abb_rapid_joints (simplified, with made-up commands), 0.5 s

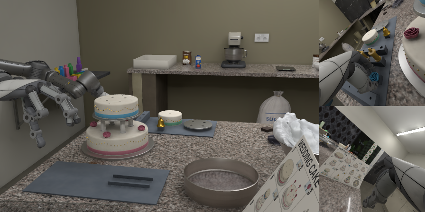R joints 75 97 -68 101 -141 55 -106, 686 -562 322, 49 -29 -82, 71 -41 57, 89, tips 10 -2 134, 26 103 135, 7 104 135, -11 44 71. L joints 46 64 -57 104 37 -72 80, 697 388 45, 0 0 -100, -91 -42 0, 23, tips 15 -28 134, 26 -68 135, 7 -66 135, -11 -43 66. Torso joints 729. Base. Camera 874 -1222 547, 3 96 -26, 100 -4 -1
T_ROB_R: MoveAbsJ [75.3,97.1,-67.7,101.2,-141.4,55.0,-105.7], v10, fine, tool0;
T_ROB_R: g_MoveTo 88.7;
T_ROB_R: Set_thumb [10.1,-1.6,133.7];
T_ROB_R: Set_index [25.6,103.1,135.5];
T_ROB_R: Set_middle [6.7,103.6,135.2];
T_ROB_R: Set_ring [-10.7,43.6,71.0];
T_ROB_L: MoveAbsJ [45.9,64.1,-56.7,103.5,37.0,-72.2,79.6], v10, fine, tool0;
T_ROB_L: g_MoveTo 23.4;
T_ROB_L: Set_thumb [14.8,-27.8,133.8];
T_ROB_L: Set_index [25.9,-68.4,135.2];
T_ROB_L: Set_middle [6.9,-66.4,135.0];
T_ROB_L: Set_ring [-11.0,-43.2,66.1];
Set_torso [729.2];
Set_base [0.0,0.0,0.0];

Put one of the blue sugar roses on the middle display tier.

T_ROB_R: Set_thumb [10.3,-0.7,133.5];
T_ROB_R: Set_index [25.6,102.6,135.4];
T_ROB_R: Set_middle [6.7,103.8,135.2];
T_ROB_R: Set_ring [-10.7,43.6,71.1];
T_ROB_L: MoveAbsJ [47.7,65.6,-55.3,105.3,39.7,-74.6,78.6], v60, fine, tool0;
T_ROB_L: g_MoveTo 8.9;
T_ROB_L: Set_thumb [15.8,-39.0,130.9];
T_ROB_L: Set_index [24.9,-62.9,133.6];
T_ROB_L: Set_middle [6.7,-62.0,133.2];
T_ROB_L: Set_ring [-11.0,-44.7,61.2];
Set_base [0.0,-0.1,0.0];
